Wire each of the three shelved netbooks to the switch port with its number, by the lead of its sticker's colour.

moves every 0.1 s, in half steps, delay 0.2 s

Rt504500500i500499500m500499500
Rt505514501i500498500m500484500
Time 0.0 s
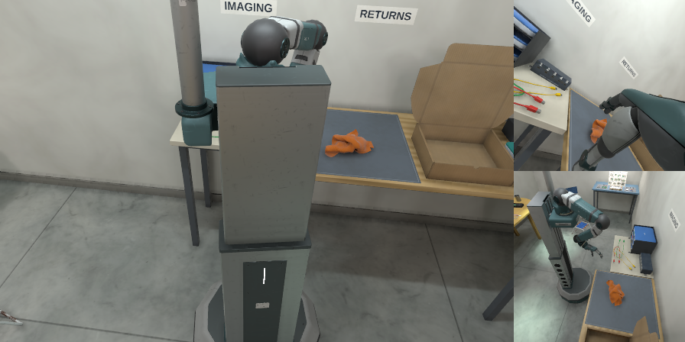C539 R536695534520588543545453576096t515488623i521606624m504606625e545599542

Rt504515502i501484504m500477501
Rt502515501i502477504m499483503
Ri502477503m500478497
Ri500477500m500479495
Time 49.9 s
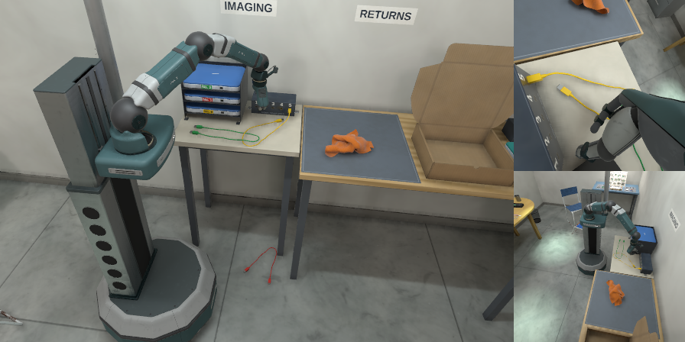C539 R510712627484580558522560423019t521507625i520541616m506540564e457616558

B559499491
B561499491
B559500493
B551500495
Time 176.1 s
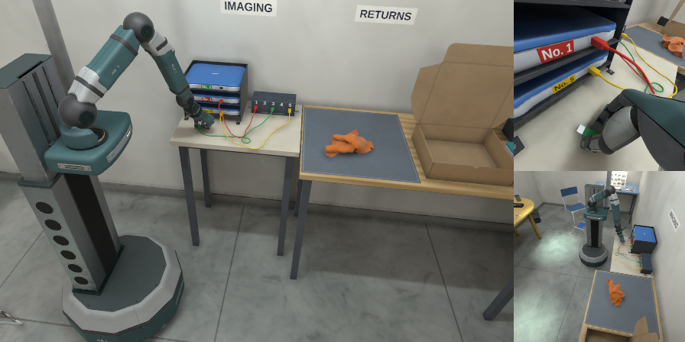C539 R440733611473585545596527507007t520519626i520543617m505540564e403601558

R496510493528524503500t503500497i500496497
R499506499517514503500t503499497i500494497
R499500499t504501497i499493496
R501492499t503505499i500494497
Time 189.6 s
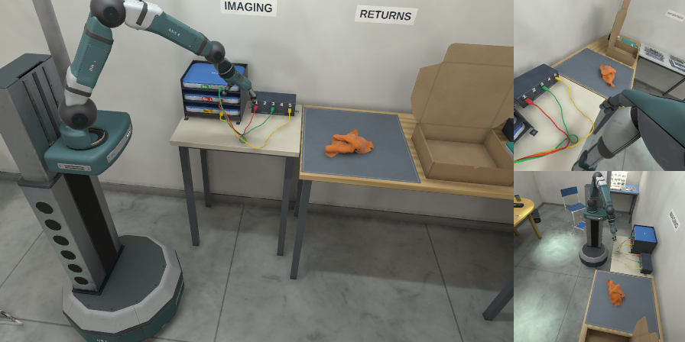C539 R485672577484592537597522487096t515488623i521606624m504606626e394577524

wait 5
Rt505512502i501496501m500487500
Rt504515502i501486504m500477501
Rt504515501i501477504m499480501
Ri502477503m499478497
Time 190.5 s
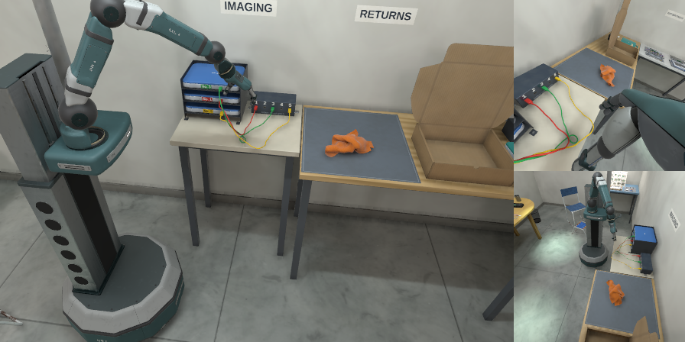C539 R485672577484592537597522487085t519498625i522601626m504594626e394577524

Rt501504499i501477500m500479495
Ri500477498m501479494
Ri498478496m501481492
Ri498478494m501482490
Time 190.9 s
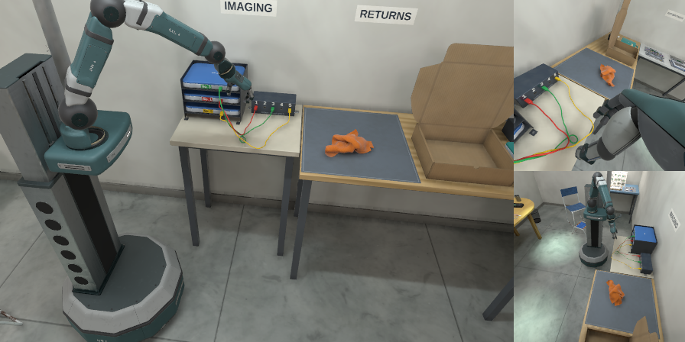C539 R485672577484592537597522487047t520506624i523570628m504567622e394577524

Ri498484494m501483489
Ri499489494m501485487
Ri499494495m501486486
Ri500495495m500488485
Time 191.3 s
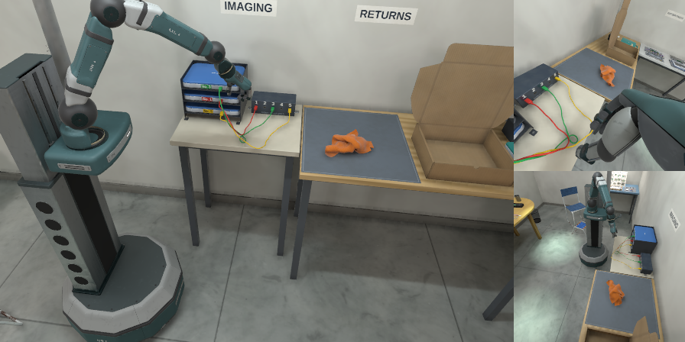C539 R485672577484592537597522487024t521506624i521546621m505544608e394577524

Ri500497497m500490485 B501500500
Rm500492484 B510500499
Rm500495487 B525500497
Rm500499490 B539500495
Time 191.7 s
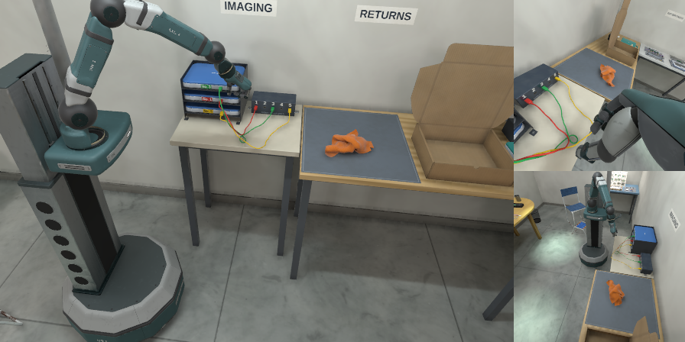C539 R486672576484592537597522487015t521506624i520542616m506530588e396577524

Rm500501493 B545500494
Rm500503494 B540500494
Rm500503494 B525500496
Rm500503495
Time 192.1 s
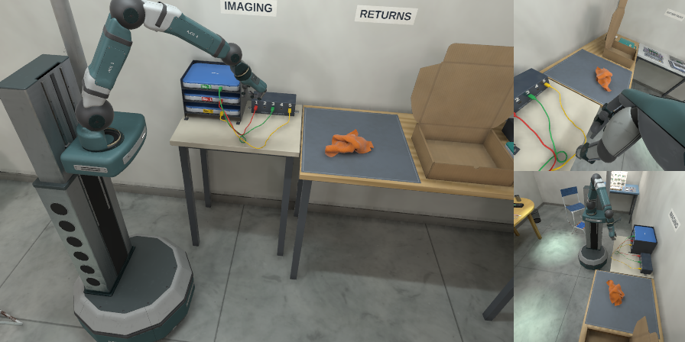C539 R504672572484591537596522485015t521506624i520542616m505530577e412577522

Rm500504495
R496498499m500504495
Rm500504495
Rm500504495
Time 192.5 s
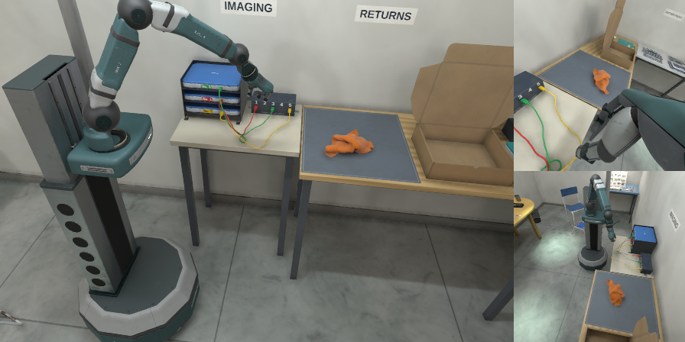C539 R506672572485592537596522485017t521506624i520542616m505535569e415577521

Rm500504496
hold
hold
R502518524501498501500
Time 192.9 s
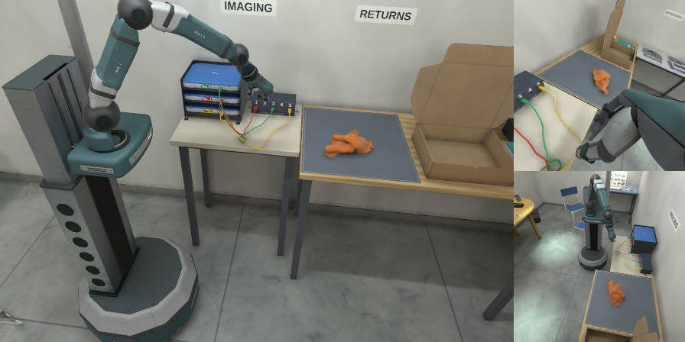C539 R506672572485592537596522485020t521506624i520542616m505540564e415577521

R501538551503496503500
R502556575501494504500
R501564585501494504500
R500566592503494506500
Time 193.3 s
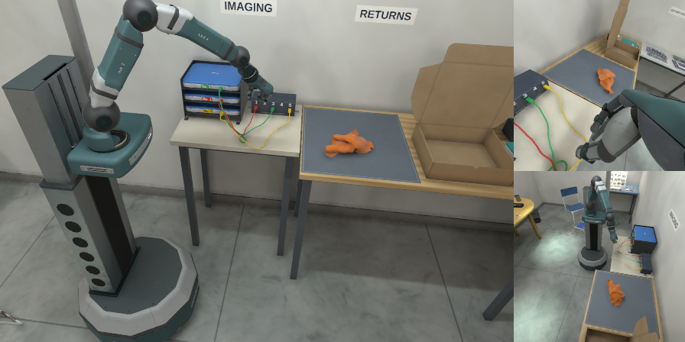C539 R506681583481591537596525488020t521506624i520542616m505540564e419581526

R498568593504494504500
R500570595503494503500
R500570595501494504500
R498568593503496506500
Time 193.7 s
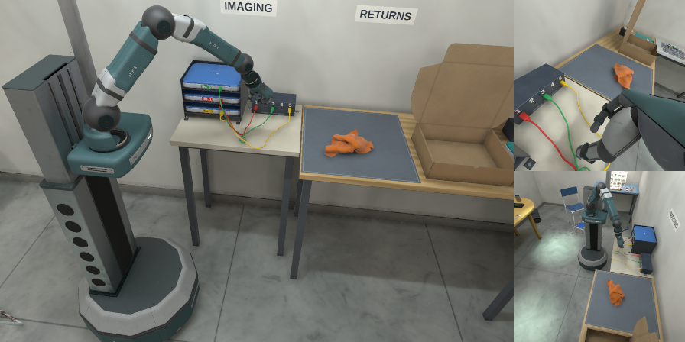C539 R506693600477590538596528492020t521506624i520542616m505540564e428592538

R498568593503496506500
R500568592503496503500
R500568589503496503500
R501564579503498503500
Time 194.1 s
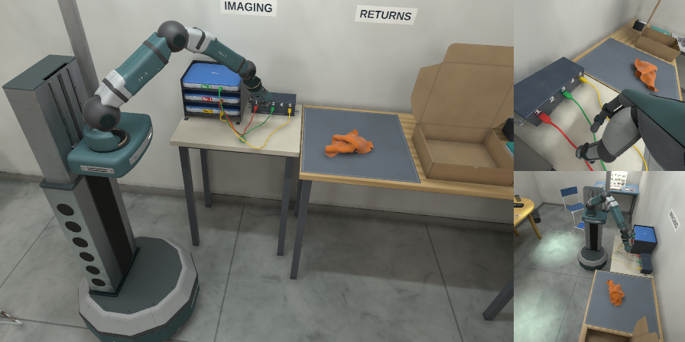C539 R506708619472588538595532496020t521506624i520542616m505540564e434608550

R502560566501498501500
R504550551501498501500
R503540534
R503526523501498499500
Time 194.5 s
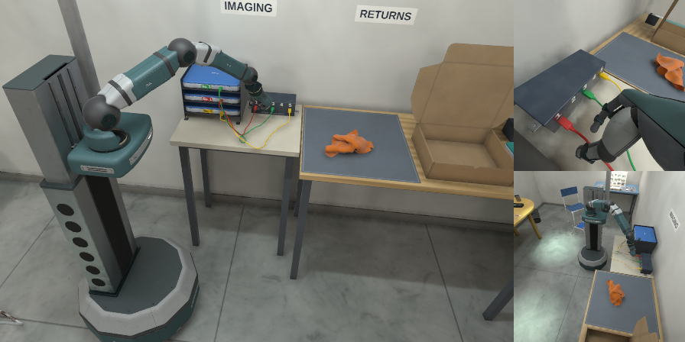C539 R506720633469587538594534498020t521506624i520542616m505540564e437624558

R502516513
R500510508
R500506506
R500504503
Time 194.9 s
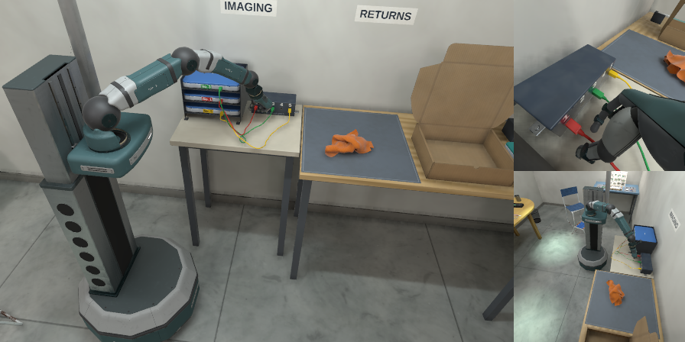C539 R507724637469587538594534499020t521506624i520542616m505540564e438630560

hold
R500500500
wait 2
R496500504500498500500
R492502509
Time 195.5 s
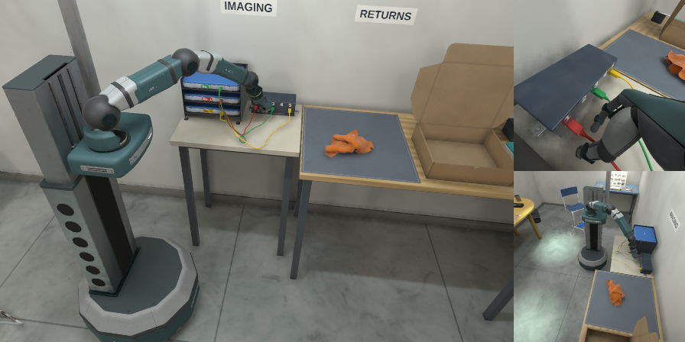C539 R507725638469587538594534499020t521506624i520542616m505540564e438631561

R492502511500498500500
R497500511
R502498510
R502498510
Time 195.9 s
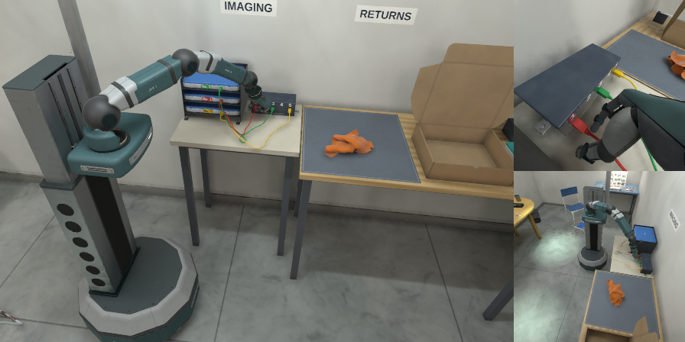C539 R506725640469587537594534501020t521506624i520542616m505540564e437632562

R500500508500498500500
R502498510
R500498511i500501501
R500498514i500503502
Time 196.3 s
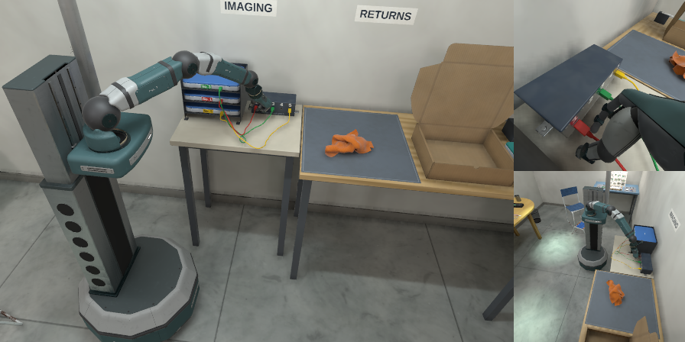C539 R506726640468587537594534501019t521506624i520540615m505540564e437634562

Ri500505504
Ri499506505
R496496504i500507505
R496498499i500508505
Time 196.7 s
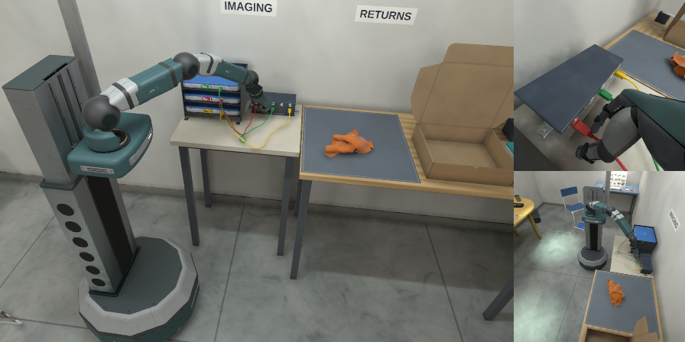C539 R506725641468587537594534501019t520506624i520541616m505540564e437635562

R498502493i502507503
R500504489500502500500i502504501
Ri501500498
R500498494i500495497
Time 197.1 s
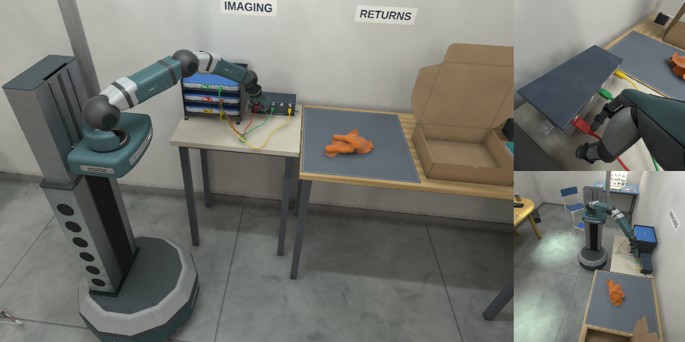C539 R505725640469587537594533501022t521506624i521547619m505540564e437632562

R503498494i499495498
hold
Ri499497499
Ri500499499
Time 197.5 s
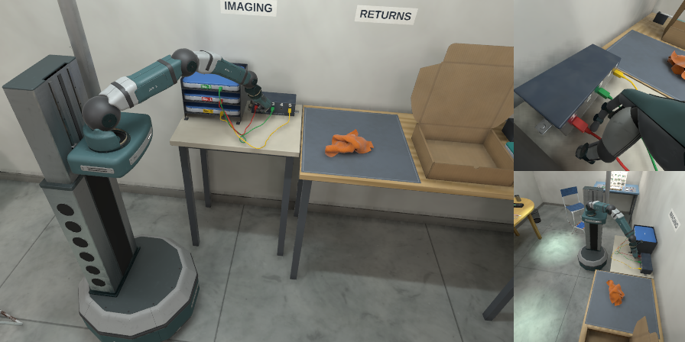C539 R506725639469587537594533501020t520506624i521542616m505540564e437632561

R499498499t495509500i501518506m500498516
R500494497t495497500i502544510m499524553
R503486494t496484500i501552509m499557559
R500472486500502500500t498478499i499545502m499566539
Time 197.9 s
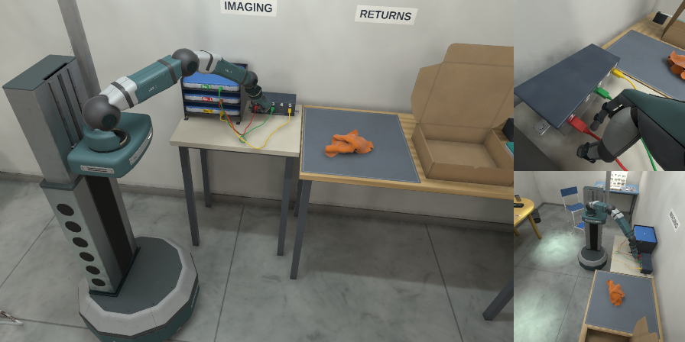C539 R506725639469587537594533501025t517510624i522560623m505538586e437631561

R497456475
R492436456500502500500i499511498m500522499
R488422441500502497500m500511498
R485418429m500504499
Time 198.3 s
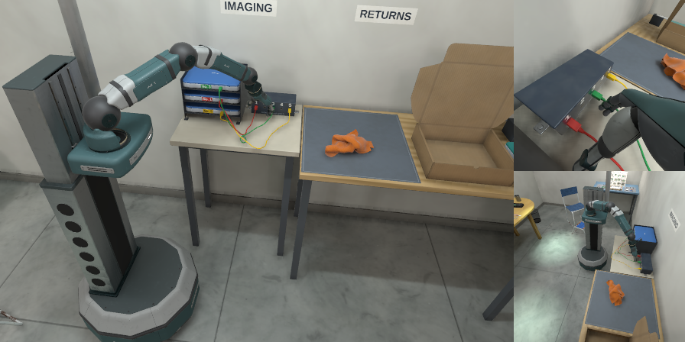C539 R505716633470587538594533499096t515488623i521605624m504604626e436621558

R481422422499500496500m500499500
R478428420499500496500
R476428418499500496500
R475430417499500496500
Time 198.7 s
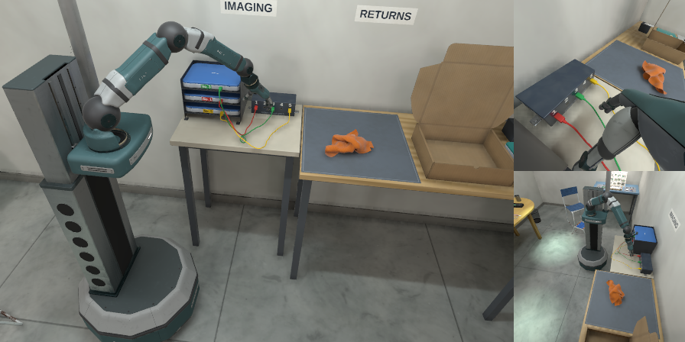C539 R502700618473588538595530498096t515488623i521604625m504607625e430600547

R476432415497500497500
R478436417497502497500
R478440420497502497500
R479448430499502496500
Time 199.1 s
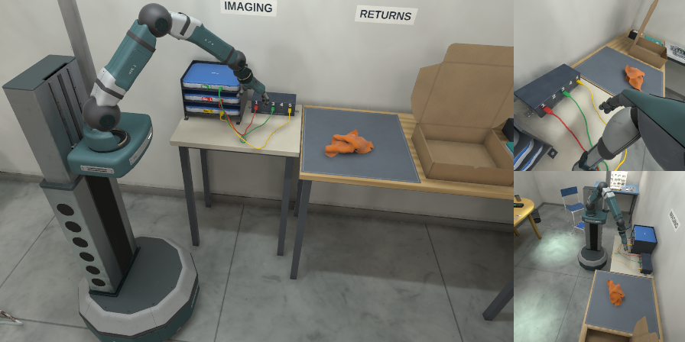C539 R496685599477590538597526496096t515488623i521604625m504607625e420585535

R485456441497502497500
R489468456
R492476468499500499500
R496486482
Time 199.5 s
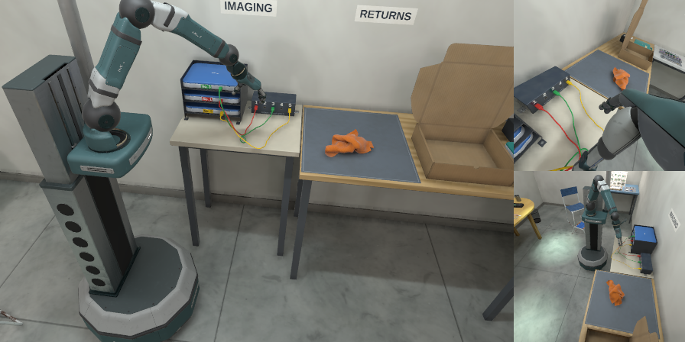C539 R493677588479591537597524495096t515488623i521604625m504607625e412577527

R498492493
hold
hold
hold
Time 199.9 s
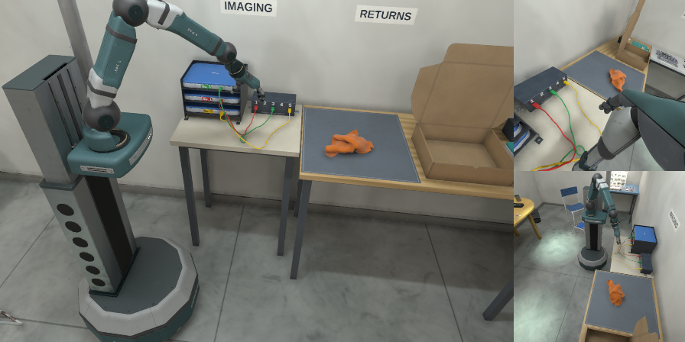C539 R493675586480591537597523495096t515488623i521604625m504607625e410576525

hold
hold
hold
R500500500500500500500
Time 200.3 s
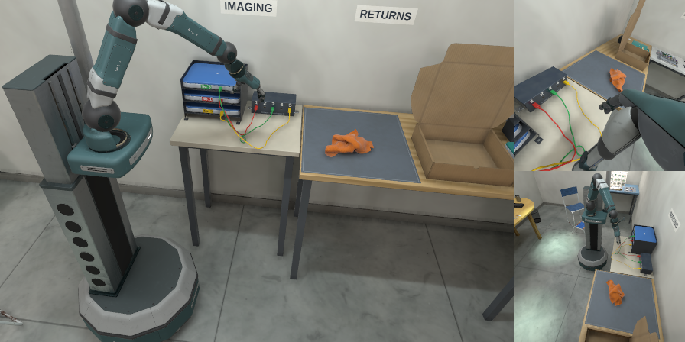C539 R493675586480591537597523495096t515488623i521604625m504607625e410576525

hold
hold
hold
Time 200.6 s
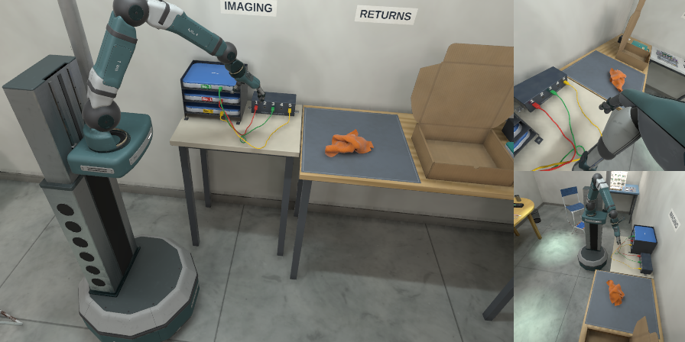C539 R493675586480591537597523495096t515488623i521604625m504607625e411576525

hold
hold
hold
hold
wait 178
done
